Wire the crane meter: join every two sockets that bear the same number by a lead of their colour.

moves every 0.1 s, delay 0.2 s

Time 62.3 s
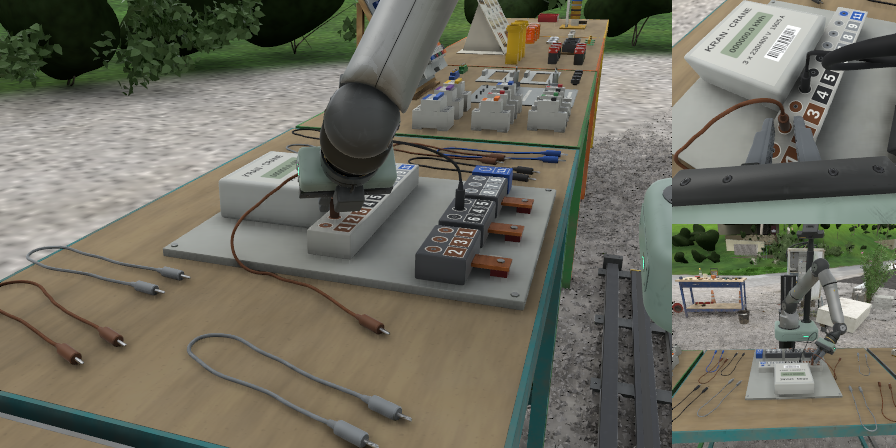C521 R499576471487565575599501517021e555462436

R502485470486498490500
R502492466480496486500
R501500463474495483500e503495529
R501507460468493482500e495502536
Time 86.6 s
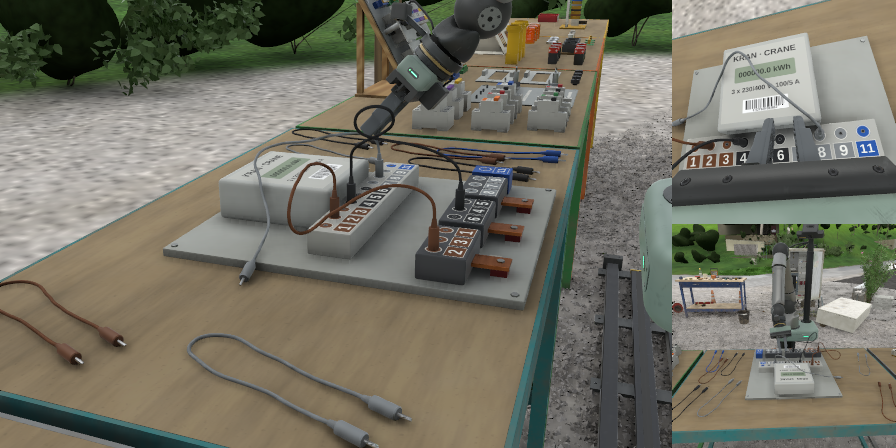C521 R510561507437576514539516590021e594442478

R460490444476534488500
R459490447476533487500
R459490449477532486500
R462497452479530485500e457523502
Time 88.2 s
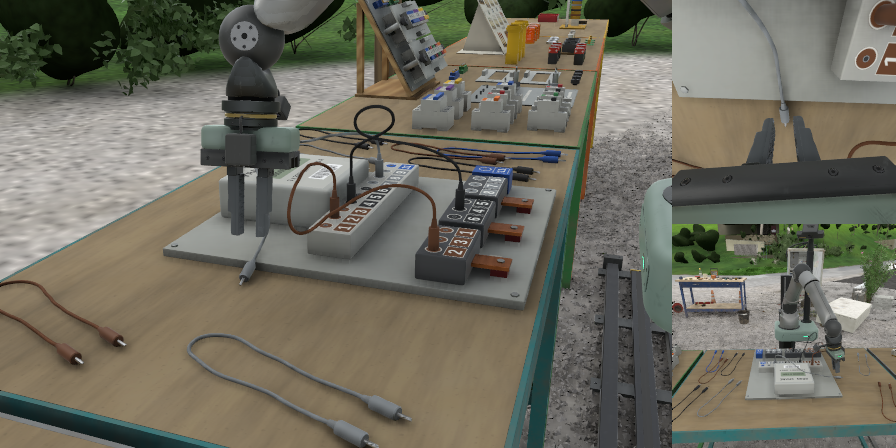C521 R473580454496598481598500479021e548469468

R499513493490500503496
R499520492488500503500
R498523491488500503500
R498518495491501502500
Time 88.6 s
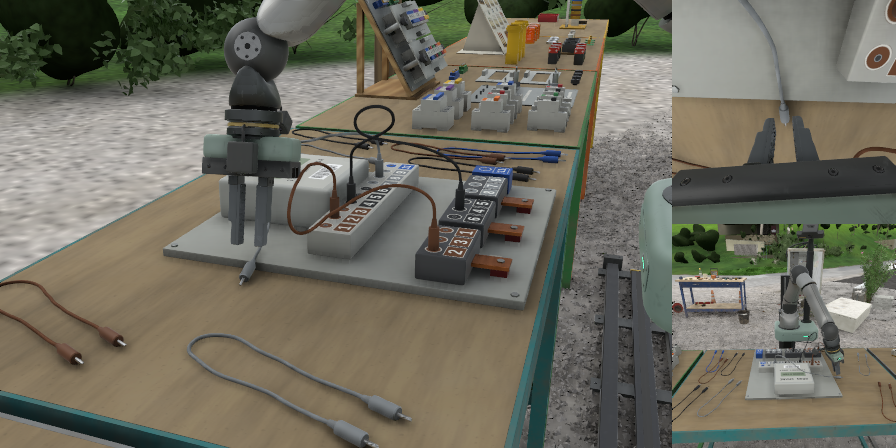C521 R473584452493596471598500479017e548471472

R500509499
R501503499
R500502500500499500483
hold
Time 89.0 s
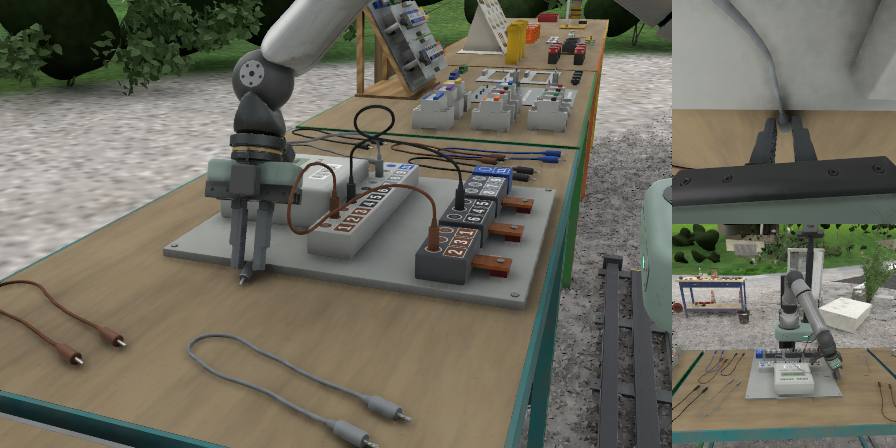C521 R472590450491592462598500478017e545477480

R500500500
hold
R500499500
R500496500
R500490500
R500479500501500501500
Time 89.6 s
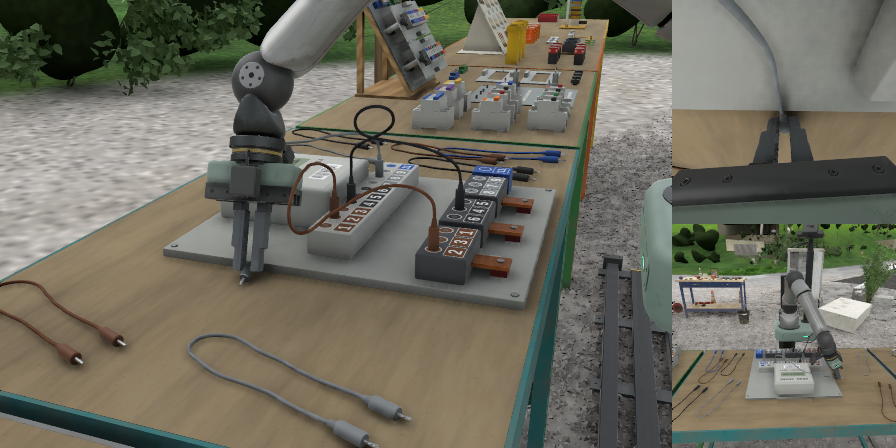C521 R472591450492592461598500479011e545477480

R500469500e513482497
R500460500501499501500e516479496
R500454501502499501500e518476492
R500449501504498502500
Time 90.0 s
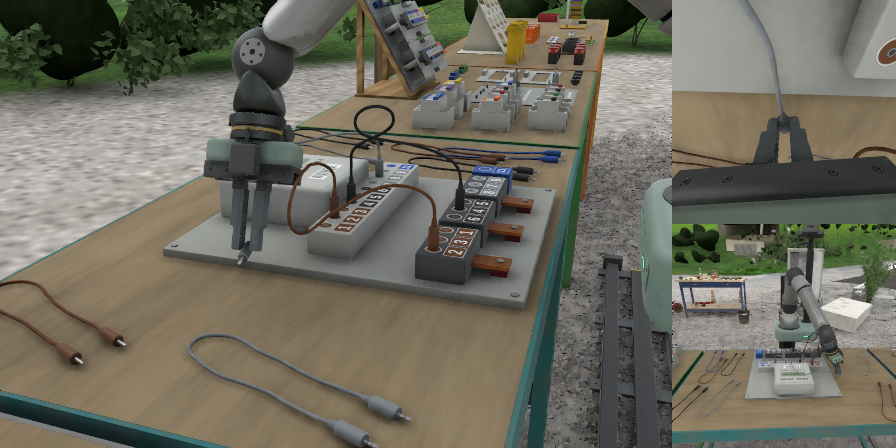C521 R472582450491592462598501479011e549472479

R500447502507495504500
R501449504512492508500
R504453507517489511500
R510462512522484514500
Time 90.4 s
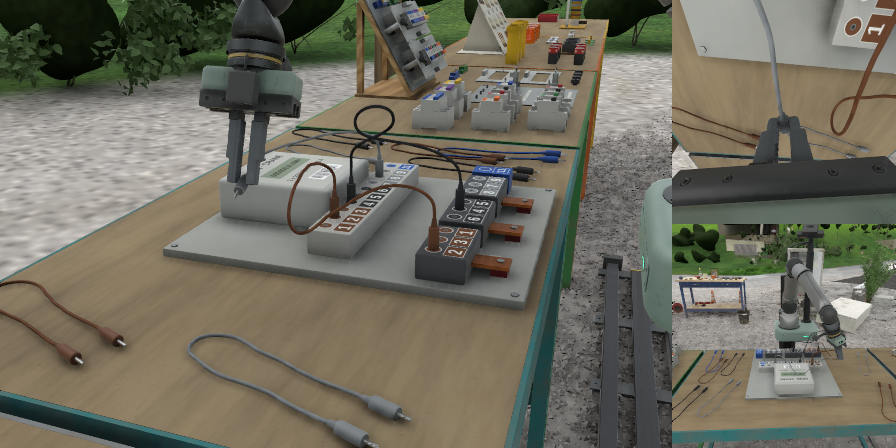C521 R472560450488594468598506483011e558460474

R517473519525481515500
R524485522525480515500
R529496524524479513500
R531503526523476512500
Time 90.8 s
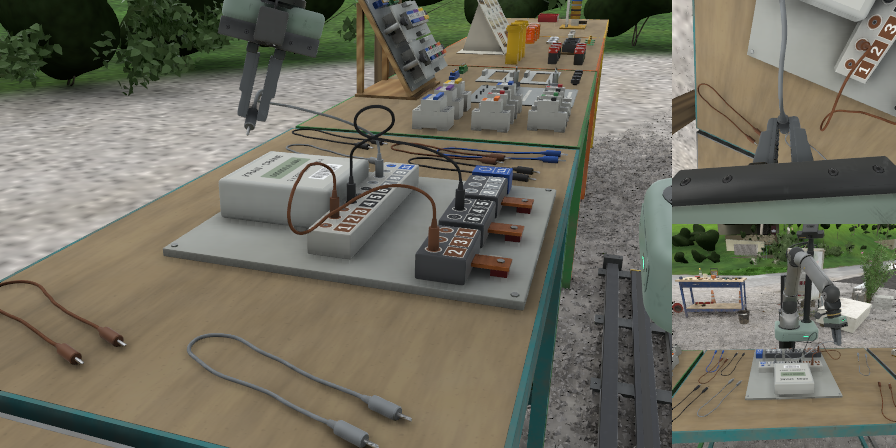C521 R477543456472596493595528511011e574447464

R531507528523474511500
R528507528522472510500
R523505526520472509500
R516503523516477506500
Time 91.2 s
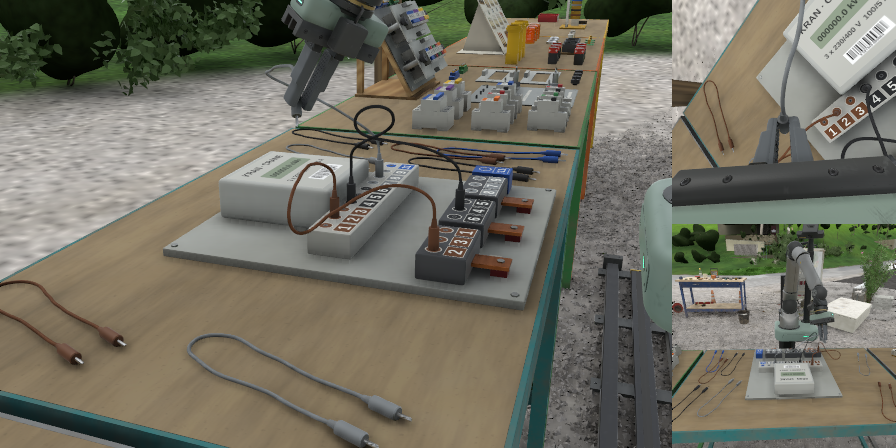C521 R490543468452587512576535555011e591439459

R511502519511482504500
R508502517509484503500
R509502519509484504500
R512504520509481504500e507500515
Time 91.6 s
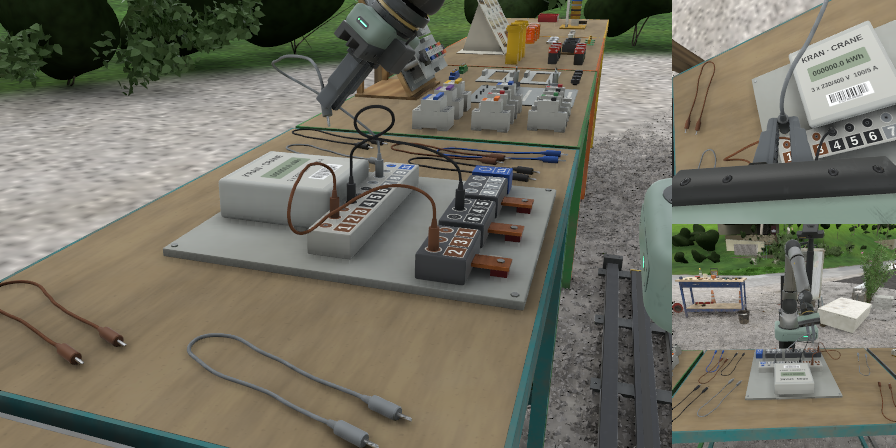C521 R497545478438578512546524585011e599437460

R516505521509478504500
R524507524509474504500
R533510528509469505500
R543513527508465505500
